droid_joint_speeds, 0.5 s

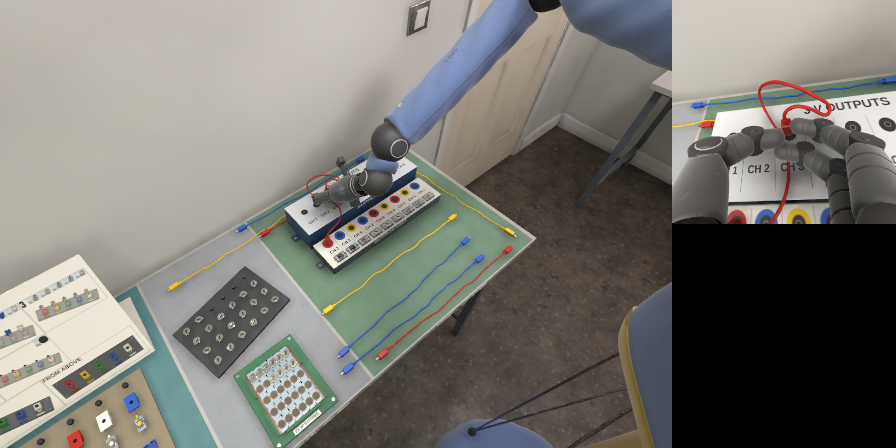R joints 75 72 -117 110 -25 -56 -114, 699 -608 98, 57 -40 -72, -71 -68 -18, 0, tips 0 -11 159, 15 17 163, -15 -1 157. Torso joints 896. Base. Camera 494 119 921, 15 -60 -79, -98 -20 -4

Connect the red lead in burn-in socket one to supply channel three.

[-0.01, -0.01, 0.02, -0.03, -0.07, 0.05, 0.05, 1.00, 0.000, 0.000, 0.000, 0.000, 0.000, 0.000, 0.000, 0.000, 0.000, 0.000, 0.000, 0.000, 0.000]
